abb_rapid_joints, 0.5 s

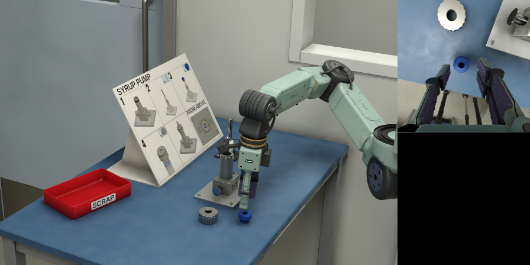R joints 49 109 -72 129 -68 91 67, 561 121 70, 7 0 -100, 28 -96 2, 48. Torso joints 565. Camera -19 1483 852, 43 -82 -38, -88 -47 2
MoveAbsJ [49.0,109.0,-71.6,129.3,-68.0,91.2,67.2], vmax, fine, tool0;
g_MoveTo 47.6;
Set_torso [564.9];

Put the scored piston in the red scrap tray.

MoveAbsJ [63.7,110.5,-56.8,134.8,-76.6,91.7,68.9], vmax, fine, tool0;
g_MoveTo 35.6;
Set_torso [564.1];
